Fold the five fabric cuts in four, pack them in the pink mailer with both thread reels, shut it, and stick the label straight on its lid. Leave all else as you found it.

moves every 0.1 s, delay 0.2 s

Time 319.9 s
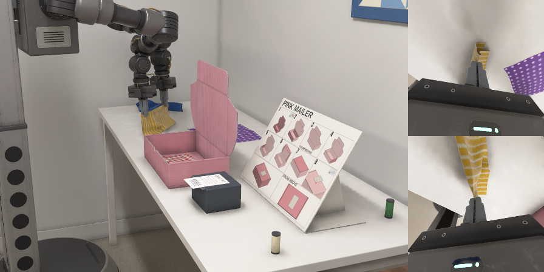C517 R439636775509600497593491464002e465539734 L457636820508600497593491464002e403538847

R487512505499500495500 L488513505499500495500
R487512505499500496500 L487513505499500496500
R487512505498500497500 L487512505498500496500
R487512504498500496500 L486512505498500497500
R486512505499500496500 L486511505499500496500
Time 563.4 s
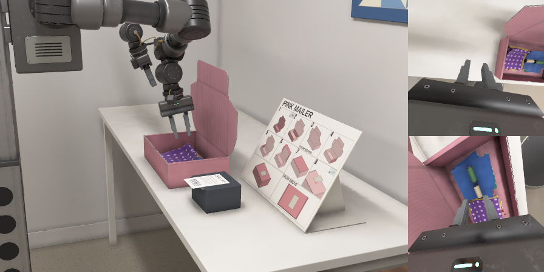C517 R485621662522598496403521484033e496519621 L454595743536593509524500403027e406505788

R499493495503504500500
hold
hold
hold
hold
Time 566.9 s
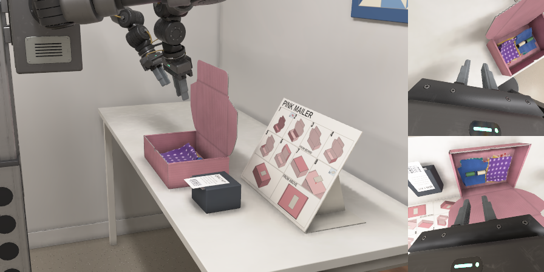C517 R488582643515595528460480589027e504497572 L467596749552582477461499408027e381515795

R508484499508516508500 L507500501499508496500
R509484500507516509500 L507501500499508496500e501500500
R509485500507516509500 L507501499499509497500
R510485500507515509500 L508501499499509497500
R510486500506515509500 L508502498498509497500
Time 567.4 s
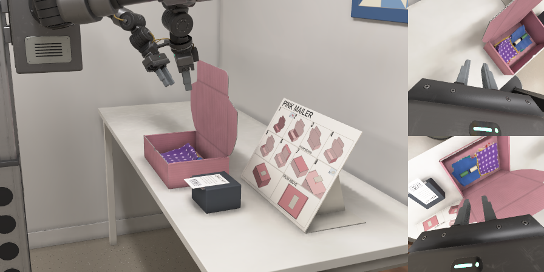C517 R492574642511592537491464593027e502495561 L470596749553578468447500415027e382516795

R510487501506515510500e495496485 L508502498498509496500
R509488502506516510500e496498486 L507501498498509496500
R509489502505515510500e497500488 L507501498497508497500
R509489502505515511500e497502489 L507502497497508497500
R509490503504514511500 L508503497497509497500
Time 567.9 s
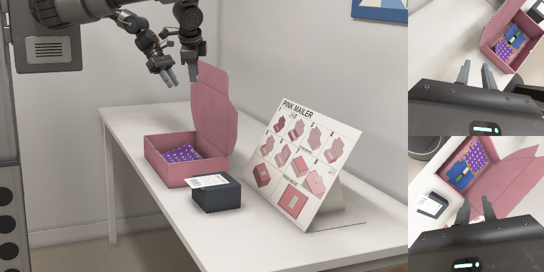C517 R497568643507590544522456587027e500495553 L474597748551574457435501424027e384518795

R509491505504514512500 L508503497497509497500
R510491507504514512500 L508502497497509497500
R510491508504514513500 L508502496497509497500
R510491509504514513500 L507503495496509498500
R511492510504514513500 L507503495496508498500
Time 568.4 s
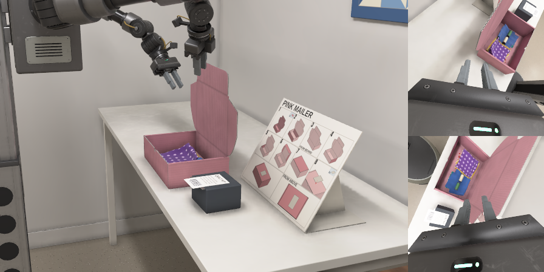C517 R501563645501587548549457576027e500496550 L478598747548570446425501434027e390520793

R512493511504514513500 L508503494496508497500
R512495511503513513500 L508503495496508497500
R511496511503512513500 L508503495496509498500
R511497510503511512500 L507503495496508498500
R511499509502511511500 L507503494496508498500
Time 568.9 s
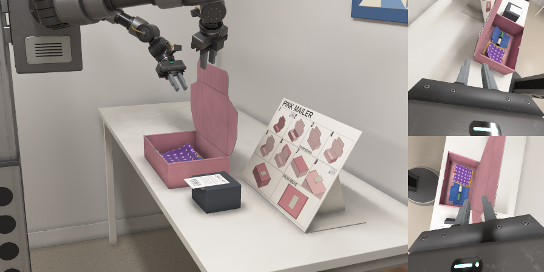C517 R507560651492583555576469558027e501499552 L482600744541563434415500447027e397523791

R511500508501510511500 L506503495497507498500
R510501508501508511500 L506502495497506498500
R509502508500507510500 L506502496497505498500
R509502508500506510500 L505502496497505499500
R508502507500505509500 L504502496497505499500
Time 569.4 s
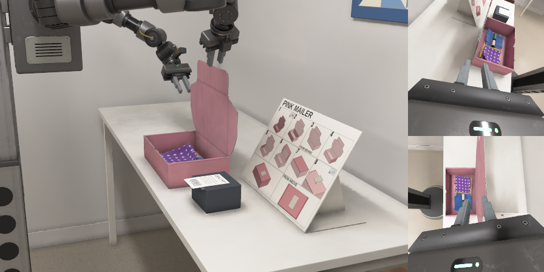C517 R512560655486580558588484544027e502502555 L485601742535558426410500457027e404525788

R507502506500505508500 L504502497498504499500
R506502505500504507500 L504501497498504499500
R505502505500503506500 L503501497499503499500
R504502504500503504500 L502501498499502499500
R503502503500502503500 L501501499499502499500
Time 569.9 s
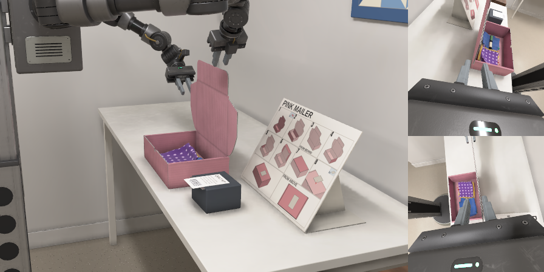C517 R516561658479578560593496537027e503504560 L487602740530554422407500464027e408527785

R502501502500502502500 L501500499
Re500497501
L500500499
R500500500500500500500
R500500500
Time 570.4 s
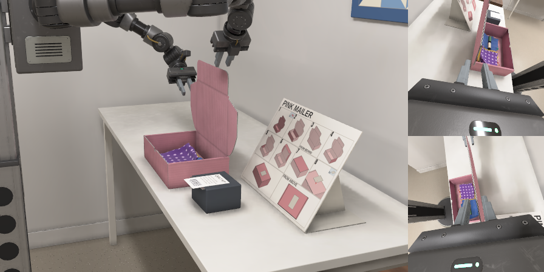C517 R517561659478577560594500534027e504504561 L488602740529553420406500466027e410528785

hold
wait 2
R499502502
R498505504
R497510508
R497514510
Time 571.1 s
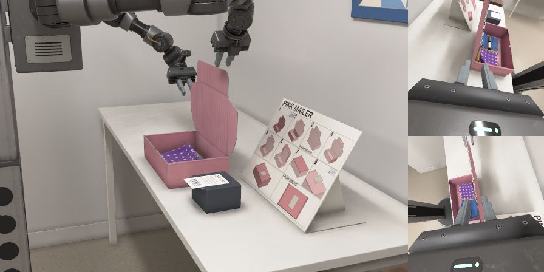C517 R517562660478577560594500534027e504505562 L488602739529553421406500466027e410528785

R496516512500500501500
R495516512
R495516512
R496515511
R496512509
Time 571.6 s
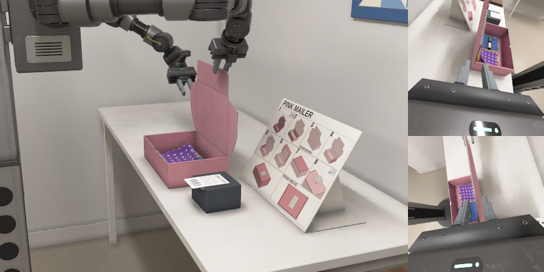C517 R515570666477577560594501534027e505510567 L488602740529553421406500466027e410528785

R498508506
R499504503
hold
hold
R500500500500500500480
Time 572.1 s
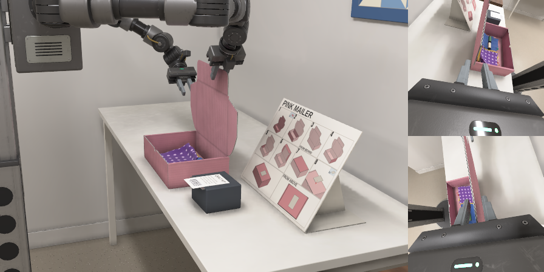C517 R514574669478577560594500534027e505512569 L488602740529553421406500466027e410528785

hold
hold
hold
R499500499
hold
hold
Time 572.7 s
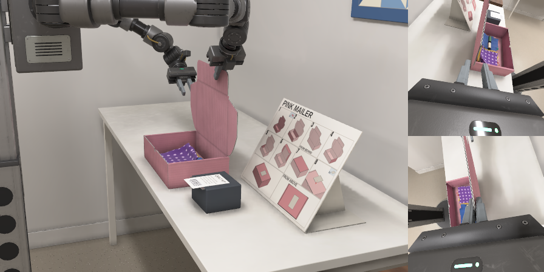C517 R514574669478577560594500534004e505512569 L488602740529553421406500466027e410528785

hold
R500500500500500499500
R500500500501500498500
R499499500502500497500
R498499499502500495500
R497500499503501493500
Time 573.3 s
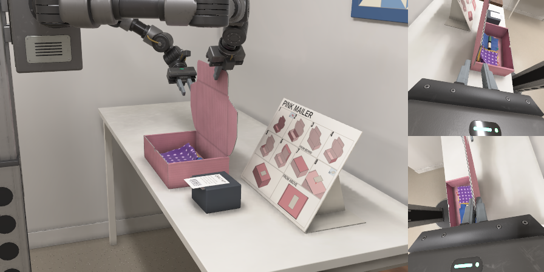C517 R514574669479577561594499534004e505512568 L488602740529553421406500466027e410528785

R497500498503501491500
R496500498504500489500
R496500498505500488500
R495501498505500487500
R495502498505500486500e497505486
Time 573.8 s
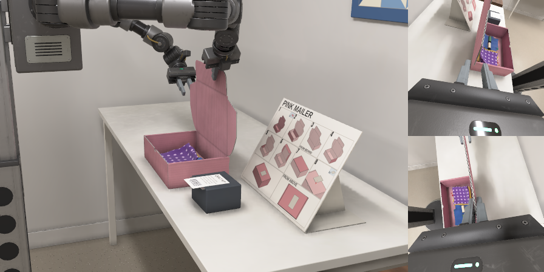C517 R512574668492575565592481534005e504514562 L488602740529553421406500466027e410528785

R495502498505500486500e497505487
R496503499505501486500e497508487
R496503499506501486500e496511488
R496504499506500486500
R497505499506500486500
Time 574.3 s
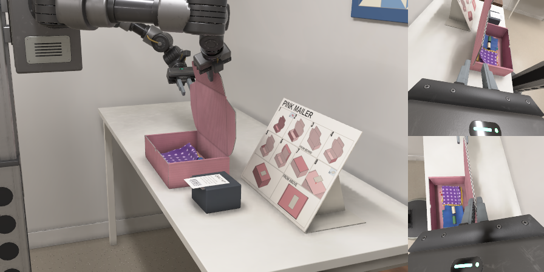C517 R509574667509570571585458531007e503517556 L488602740529553421406500466027e410528785

R497505498505500485500
R497505498505501485500
R497505499505501485500
R498505500506500486500
R498506499506500486500
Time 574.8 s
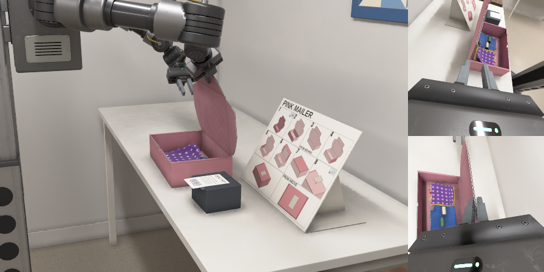C517 R507576666524560577573437526006e500525551 L488602740529553421406500466027e410528785

R498506499506500486500
R498506499505500486500
R498506499505500487500e490527492
R499506499504500488500e490525493
R500505500503500491500
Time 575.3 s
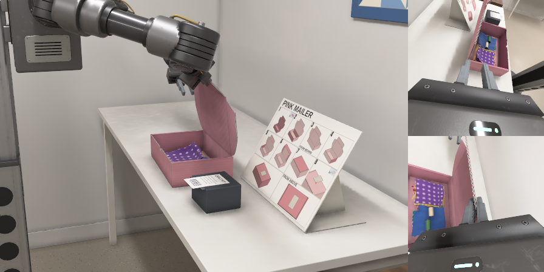C517 R505578666536546581556420520006e496537546 L488602740529553421406501466027e410528785

R501504500503500493500
R501504500502500495500
R501503500501500496500
R501503500501500498500
hold
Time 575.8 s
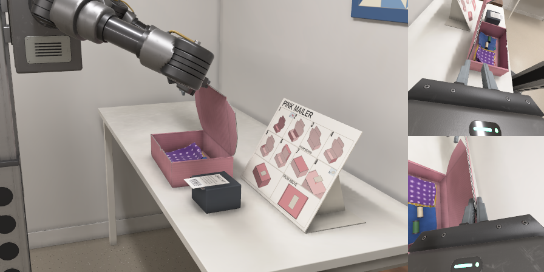C517 R505579665540539583548414518005e493544544 L488602740529553421406501466027e410528785

hold
hold
R501503500501501499500
R501503500501501497500
R500505501502502494500
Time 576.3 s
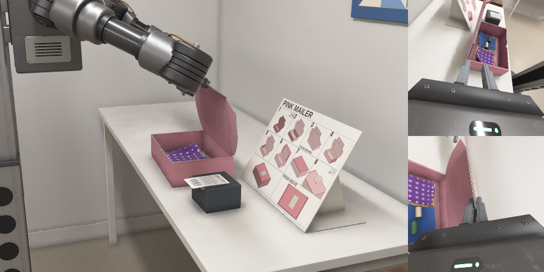C517 R505579665541538583547413516005e492545544 L488602740529553421406500466027e410528785

R500506501503502492500
R500508501504502489500
R500508501504502487500
R500509500504502486500
R499508500505501485500
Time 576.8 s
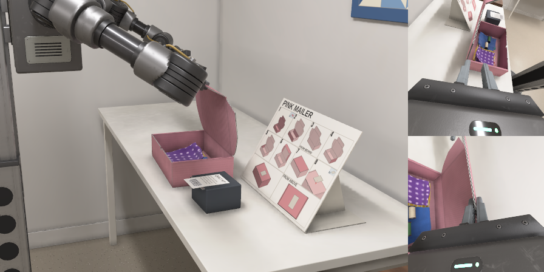C517 R504580665547529583536408512005e486557544 L488602739529553421406500466027e410528785

R500508500505501485500
R501507500504501487500
hold
R501503501
hold
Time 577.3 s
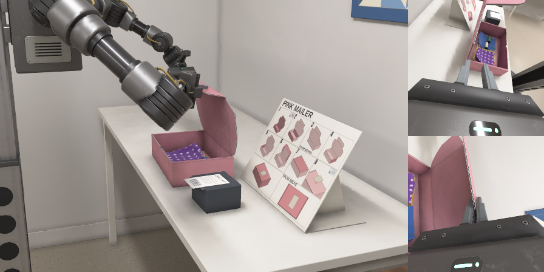C517 R504583665553512584515401505005e479568545 L488602740529553421406501466027e410528785

R501500500
hold
hold
hold
hold
